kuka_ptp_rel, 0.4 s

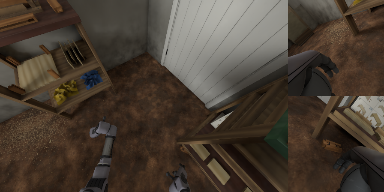R joints -43 2 83 120 33 -73, 36 -287 77, 0 0 -100, 57 -82 0, 65, tips 15 7 124, 24 87 126, 5 87 125, -11 40 66, -27 37 60. L joints -7 1 84 -36 -84 103, 330 385 232, 0 0 -100, 12 -99 0, 66, tips 15 -6 124, 24 -87 125, 5 -87 125, -11 -40 66, -27 -38 59. Torso joints 14. Base. Head 0 63. Camera 223 0 1107, 45 0 -89, 0 -100 0

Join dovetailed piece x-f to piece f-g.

R: PTP_REL {A1 0.08, A2 -0.01, A3 -0.10, A4 -0.05, A5 -0.02, A6 0.05}
R: GRIP(74.9)
R: SET_thumb({thumb_x 4.8, thumb_y -3.3, thumb_z 0.5})
R: SET_index({index_x 0.9, index_y 4.9, index_z -1.0})
R: SET_middle({middle_x 0.0, middle_y 6.2, middle_z 0.0})
L: PTP_REL {A1 0.00, A2 0.01, A3 -0.08, A4 0.00, A5 0.08, A6 0.05}
L: GRIP(65.9)
